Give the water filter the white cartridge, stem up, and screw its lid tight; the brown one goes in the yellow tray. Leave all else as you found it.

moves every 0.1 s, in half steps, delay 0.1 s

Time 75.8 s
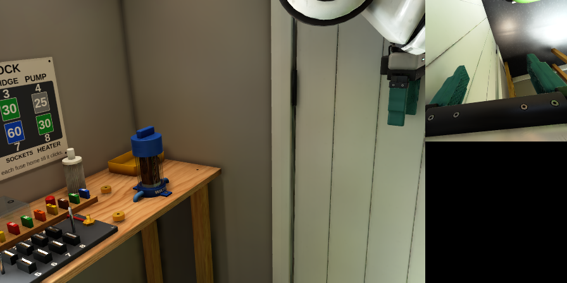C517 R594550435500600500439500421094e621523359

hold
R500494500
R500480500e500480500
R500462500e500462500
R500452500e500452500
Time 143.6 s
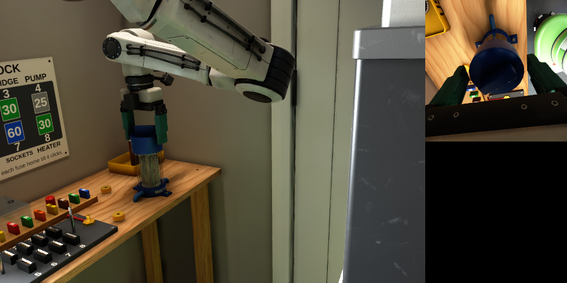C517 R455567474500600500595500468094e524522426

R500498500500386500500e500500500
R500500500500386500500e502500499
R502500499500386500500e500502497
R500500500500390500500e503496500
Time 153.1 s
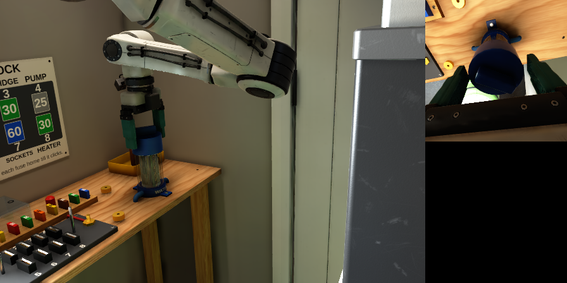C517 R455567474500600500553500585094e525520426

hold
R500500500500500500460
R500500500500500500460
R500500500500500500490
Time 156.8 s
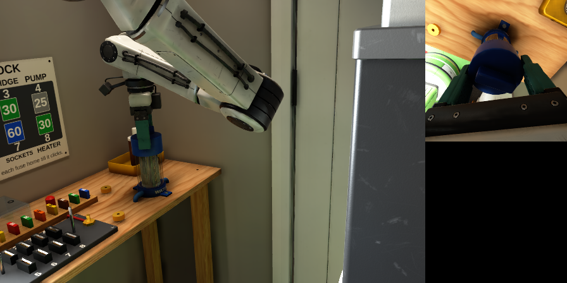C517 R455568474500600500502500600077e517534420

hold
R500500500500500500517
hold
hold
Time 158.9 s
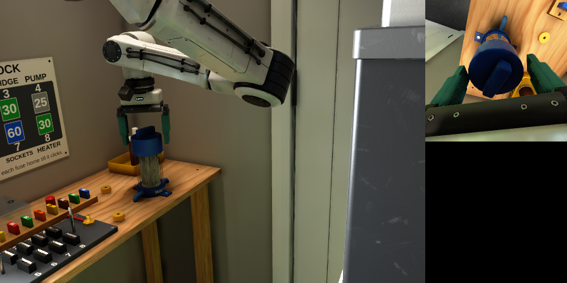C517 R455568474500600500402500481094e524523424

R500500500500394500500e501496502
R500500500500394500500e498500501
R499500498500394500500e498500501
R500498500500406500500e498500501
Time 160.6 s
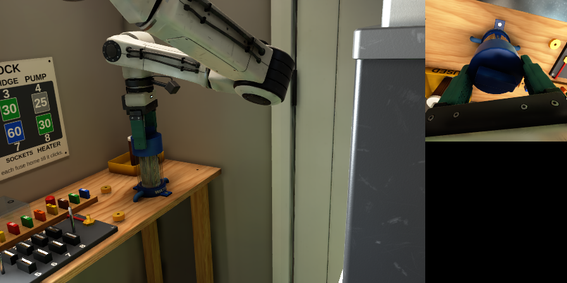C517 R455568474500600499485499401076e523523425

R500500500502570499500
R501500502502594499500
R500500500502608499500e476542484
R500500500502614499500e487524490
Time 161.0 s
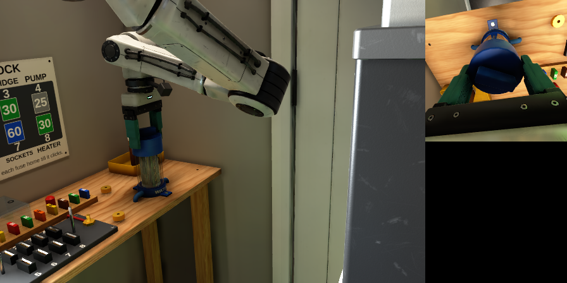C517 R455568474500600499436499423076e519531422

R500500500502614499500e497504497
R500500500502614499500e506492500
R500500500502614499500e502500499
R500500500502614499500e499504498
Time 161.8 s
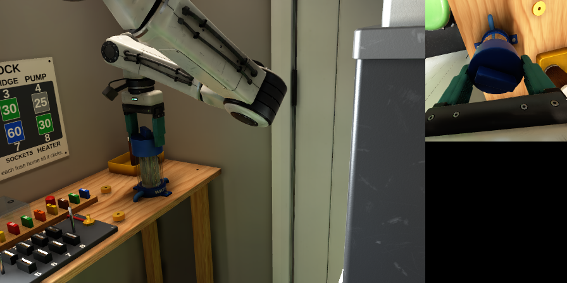C517 R455568474500600500427499568076e519532421

R500500500500576500500e505490506
R500500500500564500500
R500500500500550500500
R498500501500540500500
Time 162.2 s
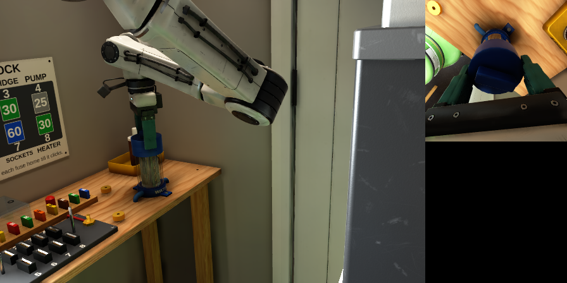C517 R455568474500600501473499596076e518533421

R498500501500530500500
R498500501500522500500
R500500500500520500500
hold
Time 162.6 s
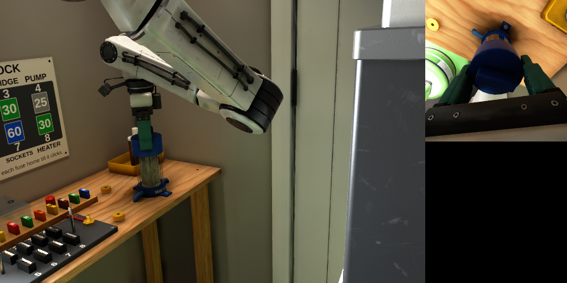C517 R455568474500600500484500599076e517535420

hold
hold
hold
R501500502500512500518
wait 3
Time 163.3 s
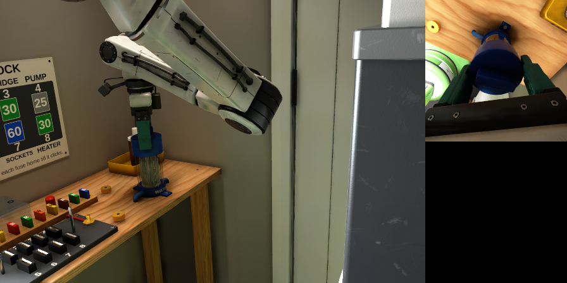C517 R455568474500600500485500599076e517535420

hold
hold
R500496500
R500486500
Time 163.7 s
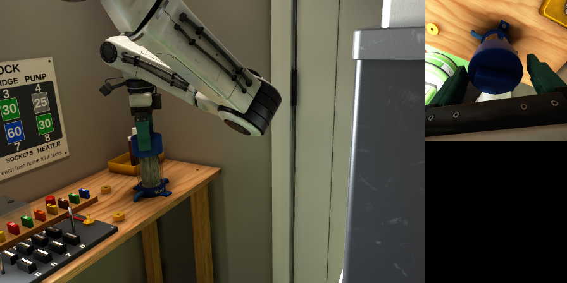C517 R455568474500600500490500599094e516535420

R500470500e509480516
R499446498e524450532
R502428499e525440539
R502422499e514450535
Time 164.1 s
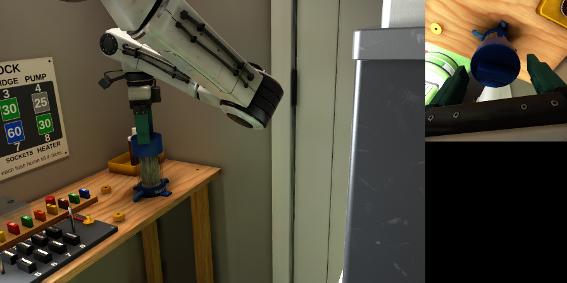C517 R455560474500600501490499600094e520527425

R499428498e508460530
R499444498e508464525
R500464500e507472518
R500484500
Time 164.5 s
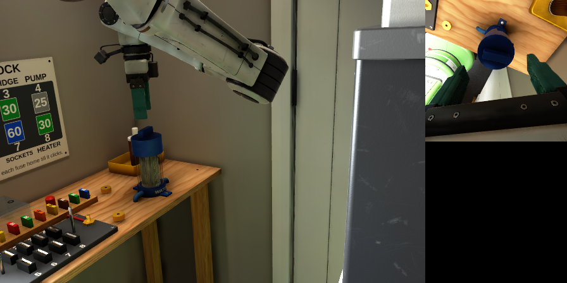C517 R455547474500600500490500600094e522520430

hold
hold
R500500500
hold
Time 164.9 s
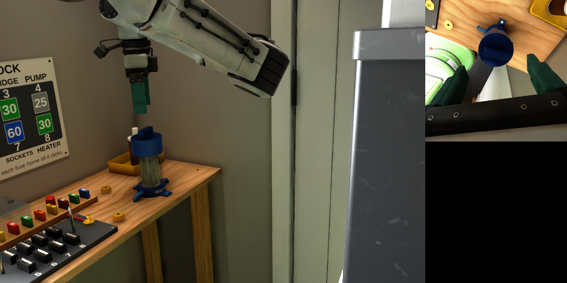C517 R455546474500600500490500600094e522520430

hold
hold
hold
hold
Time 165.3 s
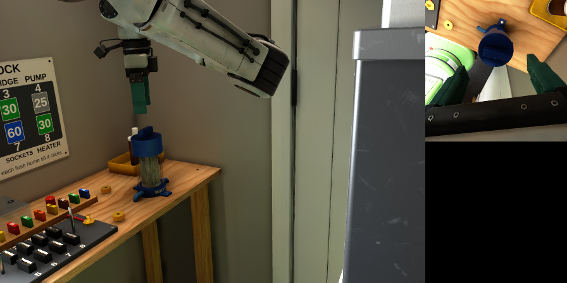C517 R455546474500600500490500600094e522520430

hold
hold
hold
hold
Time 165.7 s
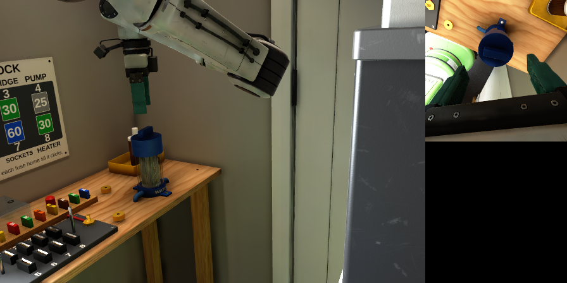C517 R455546474500600500490500600094e522520430

done
